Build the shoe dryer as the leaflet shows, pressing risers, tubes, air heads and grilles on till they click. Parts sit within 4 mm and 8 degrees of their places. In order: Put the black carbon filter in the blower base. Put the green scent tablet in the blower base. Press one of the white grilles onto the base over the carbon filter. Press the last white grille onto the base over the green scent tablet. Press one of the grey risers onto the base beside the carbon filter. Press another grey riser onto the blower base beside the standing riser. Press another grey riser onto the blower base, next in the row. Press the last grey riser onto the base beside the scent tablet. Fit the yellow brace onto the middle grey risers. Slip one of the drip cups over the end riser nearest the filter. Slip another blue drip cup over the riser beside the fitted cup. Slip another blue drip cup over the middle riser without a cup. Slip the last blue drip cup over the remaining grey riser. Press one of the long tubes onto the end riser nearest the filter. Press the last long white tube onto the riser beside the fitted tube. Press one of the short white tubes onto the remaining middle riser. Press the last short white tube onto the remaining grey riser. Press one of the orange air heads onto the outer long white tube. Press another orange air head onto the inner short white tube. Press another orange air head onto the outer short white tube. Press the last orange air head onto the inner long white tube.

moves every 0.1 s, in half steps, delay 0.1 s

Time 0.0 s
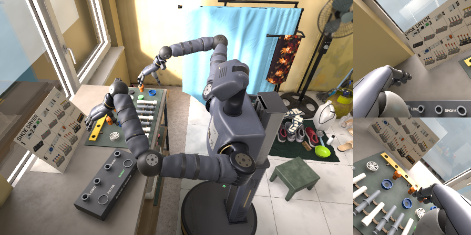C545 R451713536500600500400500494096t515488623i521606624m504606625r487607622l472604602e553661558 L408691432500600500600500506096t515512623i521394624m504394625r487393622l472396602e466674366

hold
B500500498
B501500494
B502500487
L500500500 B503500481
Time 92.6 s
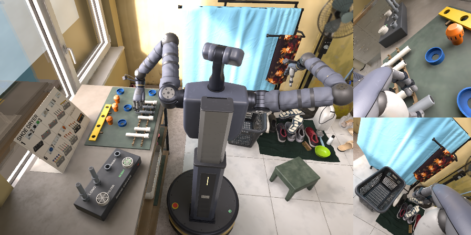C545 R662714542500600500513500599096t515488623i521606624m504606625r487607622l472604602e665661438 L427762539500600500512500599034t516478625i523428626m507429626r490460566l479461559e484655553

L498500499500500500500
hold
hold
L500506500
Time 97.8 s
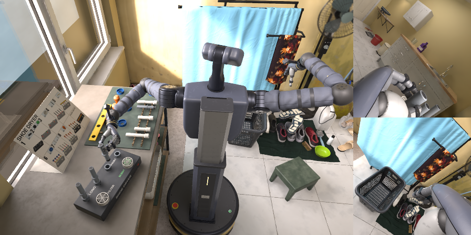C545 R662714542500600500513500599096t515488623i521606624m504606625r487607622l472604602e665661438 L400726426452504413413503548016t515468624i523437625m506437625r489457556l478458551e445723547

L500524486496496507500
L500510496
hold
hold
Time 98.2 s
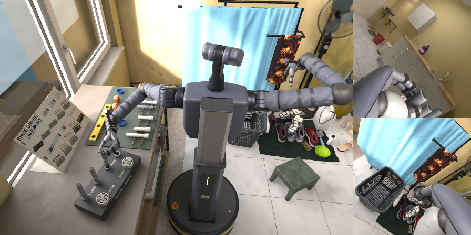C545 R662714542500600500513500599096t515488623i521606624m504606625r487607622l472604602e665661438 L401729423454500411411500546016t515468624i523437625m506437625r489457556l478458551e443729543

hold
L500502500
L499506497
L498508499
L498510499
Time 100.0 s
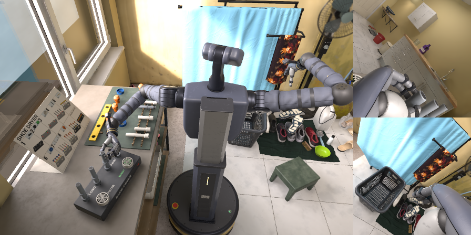C545 R662714542500600500513500599096t515488623i521606624m504606625r487607622l472604602e665661438 L400735423454500411411500546015t514468624i523438625m504438625r490458557l478458551e444732542

L503512499m497522488l500500499
L503512499
L501510498
L500512500t503454473m494520490
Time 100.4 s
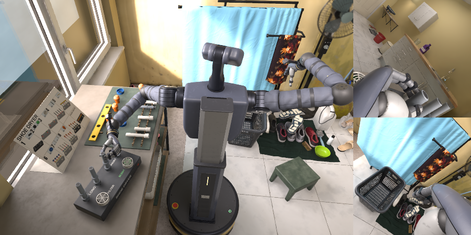C545 R662714542500600500513500599096t515488623i521606624m504606625r487607622l472604602e665661438 L401738423454500411411500546015t518469624i527439625m511439624r490457556l478458551e445733541

L497516501
L497520501
L497524501
L497528501t503454473i492522490m494521489
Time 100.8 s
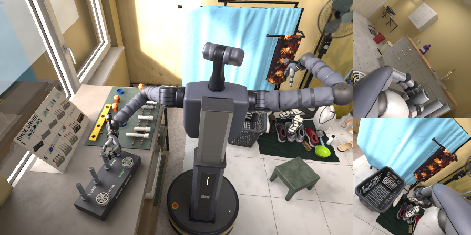C545 R662714543500600500513500599096t515488623i521606624m504606625r487607622l472604602e665661438 L401738423454499411411500546015t519468624i528438625m511438625r490457556l478458551e445735541

L496532500
L494536501
L497536501i500524490m498522488
L497538501
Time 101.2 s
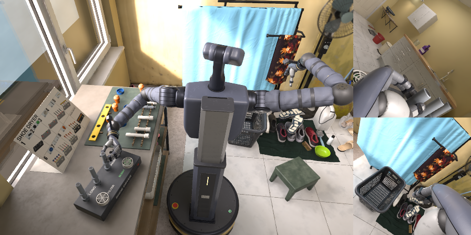C545 R662714543500600500513500599096t515488623i521606624m504606625r487607622l472604602e665661438 L401740423454498411411501546015t523468624i519438625m506438625r490457556l478458551e446736540

L497502498503500499500
L496498500
hold
hold
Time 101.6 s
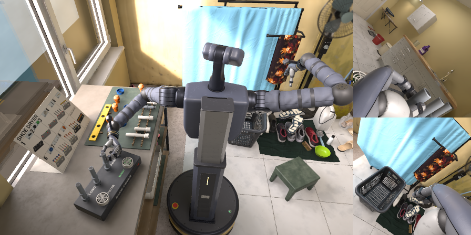C545 R662714542500600500513500599096t515488623i521606624m504606625r487607622l472604602e665661438 L400740423454499411411502546014t524468624i519439625m507439625r490457556l478458551e446736540

hold
hold
L500504500503500502500t499466484i501518492m498516492
R498500499 L500502500t499489497i501505498m499505498
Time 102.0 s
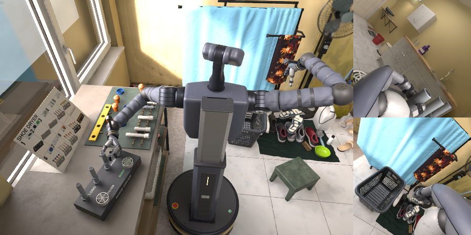C545 R662714542500600500513500599096t515488623i521606624m504606625r487607622l472604602e665661438 L400739423454499411411502546014t523468624i519439625m507439625r490457556l478458551e446736540

Lt500501500i500499500m500499500
Lt500502500i499498500m501498500
L498500499502500501500t500503499i499497500m501497499
L501500503t499504499i499496500m501496499
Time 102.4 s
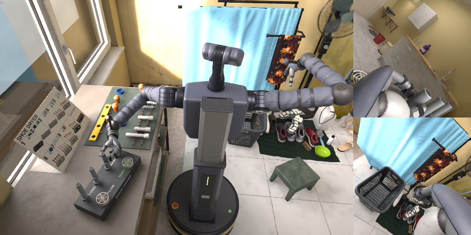C545 R662714542500600500513500599096t515488623i521606624m504606625r487607622l472604602e665661438 L401740423454499411411501546019t524471625i519437625m507437625r490457556l478458551e445735541

L511494524t495508500i501493500m500494500r500500503l500501501
L522488544501502498500t493506501i503494501m500495501r500502506l501502505
L529484563507506493500m499496501r500503507l500502504
L526486571513510487500t496500500i502498500r500501504l501501506
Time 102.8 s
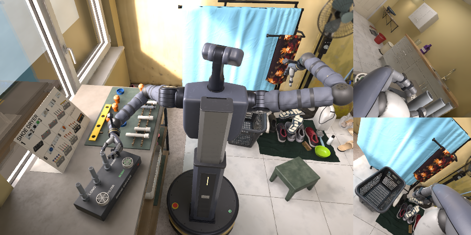C545 R662713542500600500513500599096t515488623i521606624m504606625r487607622l472604602e665661438 L403738428454501411411500546032t520478624i520431625m507430625r490457559l478459552e449733544

L516490562519514481500i502499500r500500502
L505498545521516478500t498499500r500500502l501500504
L498504541520518475500l500500502
L497506550519518474500i501500500r500500502
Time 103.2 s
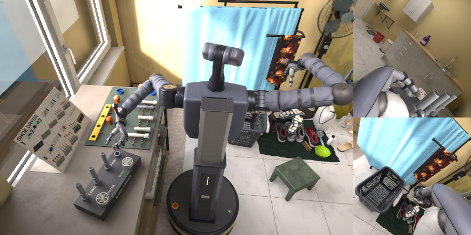C545 R662714542500600500513500599096t515488623i521606624m504606625r487607622l472604602e665661438 L406737441446519418417505555034t516478624i523429625m506429625r490459564l479461558e460718555

L500506561519518474500r500501501
L501508569519516474500r500501501
L502510577518516471500
L501512581516518470500
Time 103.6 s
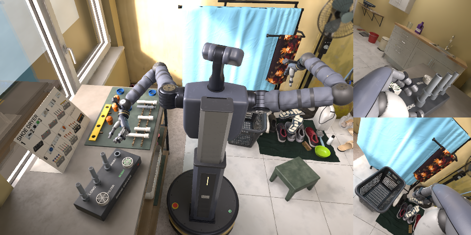C545 R662714542500600500513500599096t515488623i521606624m504606625r487607622l472604602e665661438 L406740454442541429427512567034t515478625i524429625m506429625r490460565l478461559e467702560

L502512584515518472500
L503512586515516472500
L503512589515516472500
L502514591515518472500
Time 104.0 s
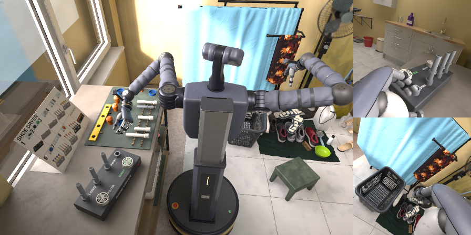C545 R662714542500600500513500599096t515488623i521606624m504606625r487607622l472604602e665661438 L407743476446564445441518579034t515478625i524429625m506429625r490460566l478461559e479683562

L503514594516518470500
L503514594516516470500
L503514594514518471500
L506514593514518471500e500450486
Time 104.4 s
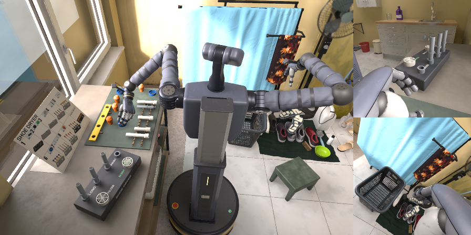C545 R662714542500600500513500599096t515488623i521606624m504606625r487607622l472604602e665661438 L408746494455579458454520587034t515478625i524429625m506429625r490460566l478461559e482673560

L507514594515518472500
L508514592515518472500
L513514593515520472500
L515514592515520472500
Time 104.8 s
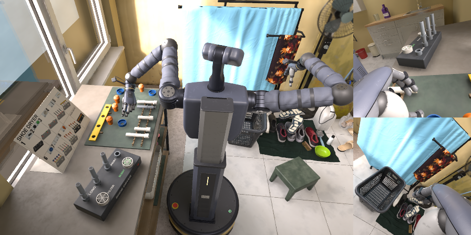C545 R662714542500600500513500599096t515488623i521606624m504606625r487607622l472604602e665661438 L410750515468591472471519594034t515478625i524429625m506429625r490460566l478461559e482664557

L522514589515522472500
L529514586515522472500
L540512579515524476500
L550512574515526479500
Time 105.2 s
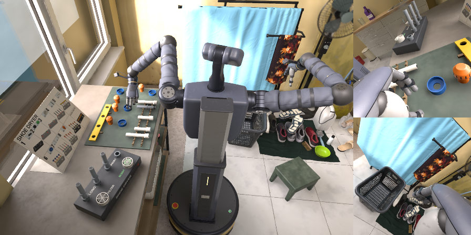C545 R662714542500600500513500599096t515488623i521606624m504606625r487607622l472604602e665661438 L415753535485598486490512599034t515478625i524429625m506429625r490460566l478461559e481658555

L554520564514526481500e514478490
L550528552512522484500e508488495
L533536530508514491500
L517538515505508496500
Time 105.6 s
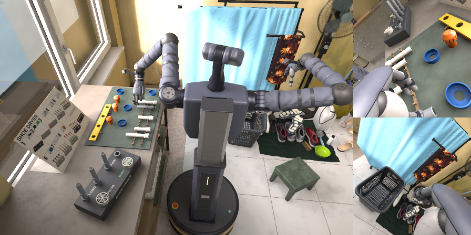C545 R662714542500600500513500599096t515488623i521606624m504606625r487607622l472604602e665661438 L427758550498600498509502600034t515478625i524429625m506429625r490460566l478461559e483654553

L506526506502502497500
L501508503501500498500
hold
hold
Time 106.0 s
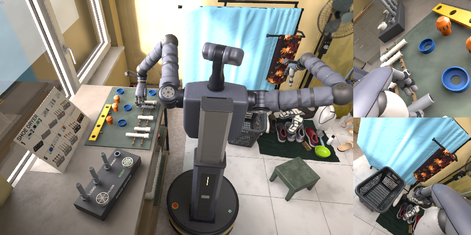C545 R662714542500600500513500599096t515488623i521606624m504606625r487607622l472604602e665661438 L429763552500600500512500599034t515478625i524429625m506429625r490460566l478461559e483657554

hold
L498510499
L497520498500498500500
L497528498
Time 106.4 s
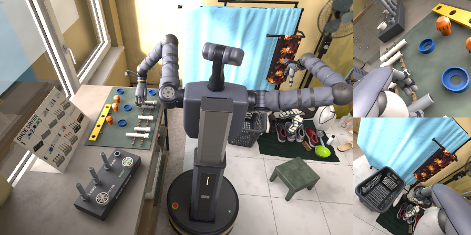C545 R662714542500600500513500599096t515488623i521606624m504606625r487607622l472604602e665661438 L429764552500600500512500599034t515478625i524429625m506429625r490460566l478461559e483657554

L498530499
L500524500
L500516500t500495500i500504500m500504500
L500510500t500492500i500508500m500508500
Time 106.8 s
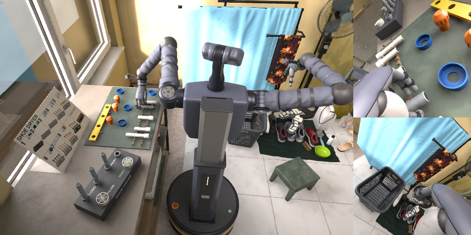C545 R662714542500600500513500599096t515488623i521606624m504606625r487607622l472604602e665661438 L429770552500600500512500599033t515478625i524429625m506429625r490460566l478461559e481662557

Lt500492498i500504499m500504499
L500502500t500497500i500503500m500503500
Lt500497500i500504500m500505500
Lt500503500i500504500m500504500
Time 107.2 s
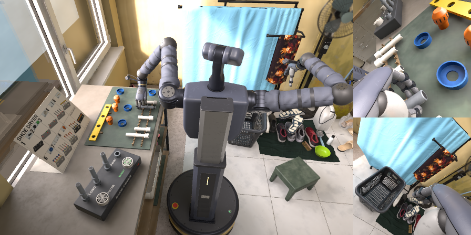C545 R662714542500600500513500599096t515488623i521606624m504606625r487607622l472604602e665661438 L429771552500600500512500599021t515470624i524435625m506434625r490460566l478461559e481662557

Lt500498500i500501500m500501500
Lt501487497i499503499m500503498r500500498l501500499
Lt502477493i498507497m500508496r500500497l501500497
Lt502475491i498511496m499511495
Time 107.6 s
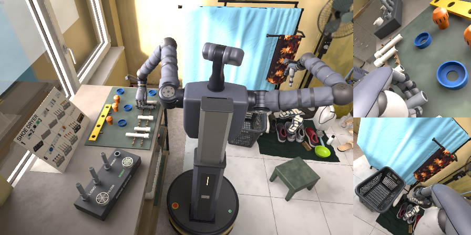C545 R662714542500600500513500599096t515488623i521606624m504606625r487607622l472604602e665661438 L429771552500600500512500599018t515470624i524437625m506436625r490460565l478461559e481663557

Lt502478491i498512496r500500497
L500496500t502477491i499514496m499513495r500500497l501500498
L499472497l501499498
L495448492497498501500r500500497l500500498
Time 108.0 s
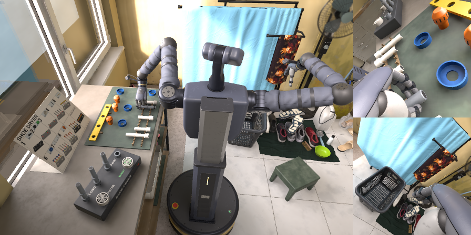C545 R662714542500600500513500599096t515488623i521606624m504606625r487607622l472604602e665661438 L429770552500600500512500599016t515468624i524437625m506437625r490460561l479460555e482661556

L480434471491490506500i498513496l500500498
L464432449488482511500r500499497l500500498
L451444432483476515500
L446458424479474518500
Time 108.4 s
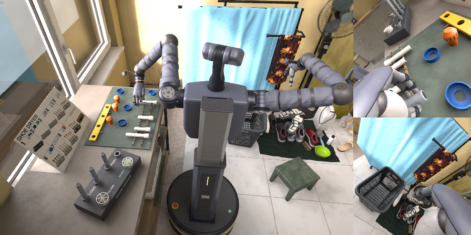C545 R662714542500600500513500599096t515488623i521606624m504606625r487607622l472604602e665661438 L425758546496600495505505600016t515468624i524437625m506437625r490460559l479460553e483656554

L449466419478474520500r500499499l500499499e480514506
L456468416480474521500
L465468412482476522500
L475468409481478523500m500512495r500499499l500499499
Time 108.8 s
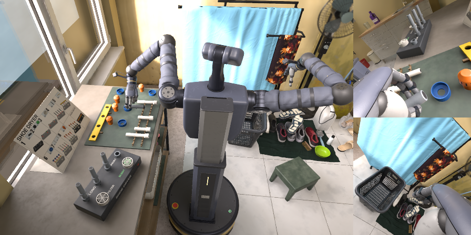C545 R662714542500600500513500599096t515488623i521606624m504606625r487607622l472604602e665661438 L413749528484596478483519597016t515468624i524437625m506437625r490459557l478459552e479658555

L482466408480478525500
L487466407480478525500
L496466405480480525500
L498466405479480527500t502478492i498512496r499499499
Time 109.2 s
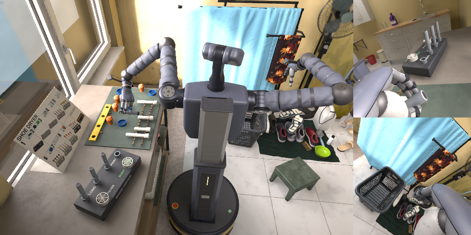C545 R662714542500600500513500599096t515488623i521606624m504606625r487607622l472604602e665661438 L409742507473588461463528589016t515468624i524437625m507437625r490458556l478458551e479663557

L500466406480480528500
L503468408480482528500e489536510
L505472413480482528500
L503476419480482528500
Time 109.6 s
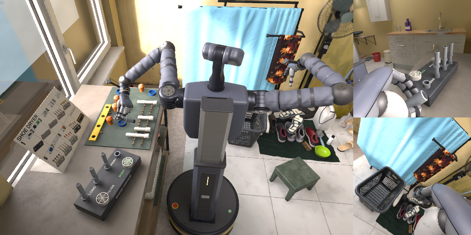C545 R662714542500600500513500599096t515488623i521606624m504606625r487607622l472604602e665661438 L408734486463575445445530578016t515468624i524437625m507437625r490457556l478458551e478670559

L501478427480482528500
L502480433479482527500
L503484438479482527500
L502486444480484528500
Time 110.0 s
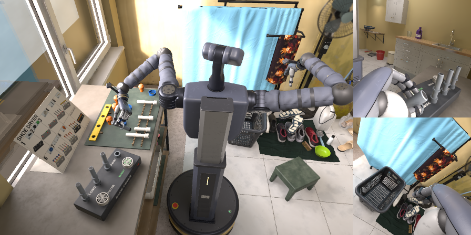C545 R662714542500600500513500599096t515488623i521606624m504606625r487607622l472604602e665661438 L409728469458557429429528565016t515468624i524437625m507437625r490457556l478458551e473682561

L502488452480484528500
L501492456480484528500
L501496461480484528500
L500498462480484528500
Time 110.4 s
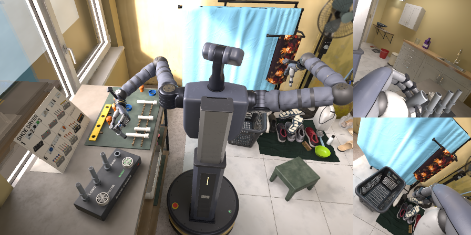C545 R662714542500600500513500599096t515488623i521606624m504606625r487607622l472604602e665661438 L409725457457536417417521552016t515468624i524437625m507437625r490457556l478458551e467696561

L501500465479484527500
L500504467480484528500
L500510467482484524500t503479492
L500516469485486521500
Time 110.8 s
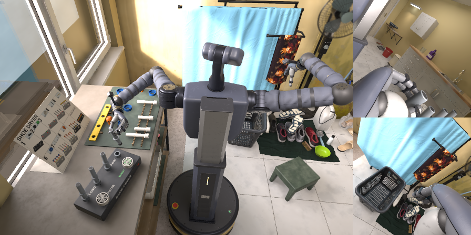C545 R662714542500600500513500599096t515488623i521606624m504606625r487607622l472604602e665661438 L409724449463514408408509539016t515468624i524437625m507437625r490457556l478458551e460711557

L499526478488490516500
L500532486494494510500
L500520493497498505500
L501506498
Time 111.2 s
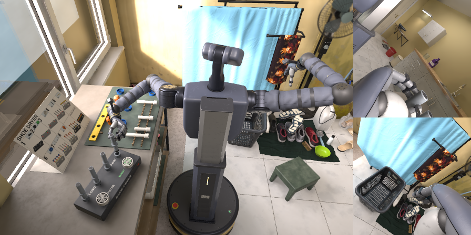C545 R662714542500600500513500599096t515488623i521606624m504606625r487607622l472604602e665661438 L409729444470500405405501530016t516468624i524437625m507437625r490457556l478458551e455721552

hold
hold
L500500500
L497504501
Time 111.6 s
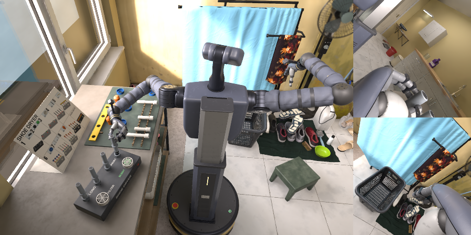C545 R662714542500600500513500599096t515488623i521606624m504606625r487607622l472604602e665661438 L410729444470500405405500530016t516468624i524437625m507437625r490457556l478458551e455722552

L497508501
L498510499
L500510500
L500510500
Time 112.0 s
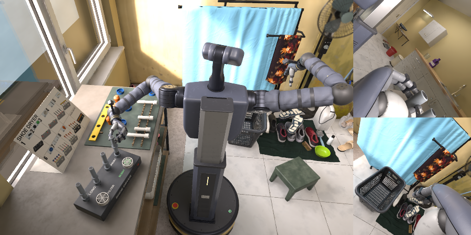C545 R662714542500600500513500599096t515488623i521606624m504606625r487607622l472604602e665661438 L409731444470500405405500530016t516468624i524437625m507437625r490457556l478458551e454722552

L500512500
L500512500
L500510500
L500510500
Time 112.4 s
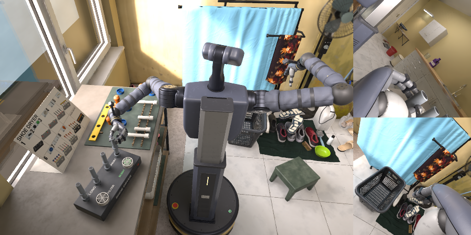C545 R662714542500600500513500599096t515488623i521606624m504606625r487607622l472604602e665661438 L409734444469500405405500531016t516468624i524437625m507437625r490457556l478458551e455724551

L500510500
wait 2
L500500500
hold
L500502500t504469486i497517493m499516492r500500501
L500506500t506457476i496523490m498522488
